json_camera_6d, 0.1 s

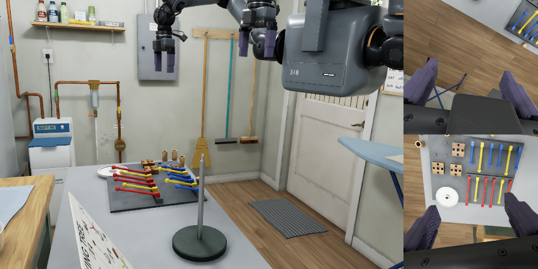R -159 -276 1281, -4 97 25, 58 22 -78, 94. L 160 -243 905, -4 97 25, -58 -22 78, 94. Base. Camera 550, 4 -97 -24
{"right": {"position": [-0.159, -0.276, 1.281], "rotation": [0.811, -0.116, 0.573, 0.584, 0.219, -0.782], "gripper": 0.094}, "left": {"position": [0.160, -0.243, 0.905], "rotation": [-0.810, 0.115, -0.575, -0.585, -0.220, 0.781], "gripper": 0.094}, "base": [0.000, 0.000, 0.000]}

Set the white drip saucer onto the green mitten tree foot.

{"right": {"position": [-0.159, -0.276, 1.281], "rotation": [0.811, -0.114, 0.573, 0.584, 0.218, -0.782], "gripper": 0.094}, "left": {"position": [0.161, -0.243, 0.904], "rotation": [-0.811, 0.115, -0.574, -0.584, -0.219, 0.782], "gripper": 0.094}, "base": [0.006, -0.043, 0.047]}
